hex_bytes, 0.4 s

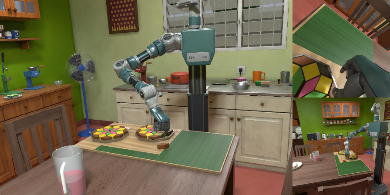R 46 481 1260, -19 97 13, 79 23 -57, 27, tips 15 18 125, 15 76 126, 6 44 74, -10 40 66, -22 39 59. Base. Camera 1302, -1 22 97, 100 6 0

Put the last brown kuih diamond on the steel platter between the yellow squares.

577A557EC61485AA96B74800800800800800800800800800800800800800800800800800800
